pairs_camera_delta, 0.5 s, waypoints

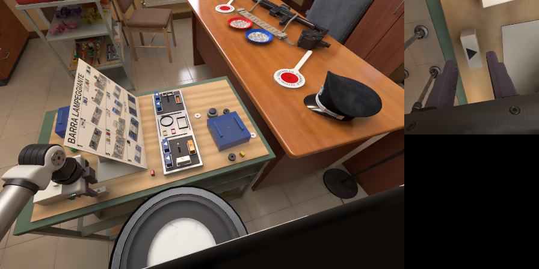R -372 181 588, 0 57 82, -34 -78 53, 36. Base. Camera 666, 0 -56 -83

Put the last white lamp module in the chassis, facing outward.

position x=+0 y=+21 z=+31 rotation rx=+0.1 ry=-0.6 rz=-0.9 | base forward=+0 left=+0 turn_left=+0.0
